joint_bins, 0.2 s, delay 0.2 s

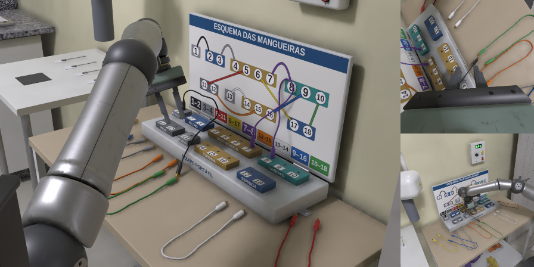R joints 14 58 29 46 -42 101 -7, 665 -109 158, -31 -34 -89, -28 93 -26, 28. Torso joints 458. Base. Camera -427 -232 639, 90 5 -43, 6 -100 1

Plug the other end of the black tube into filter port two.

141 118 131 158 139 96 156 54 128 128 128 128
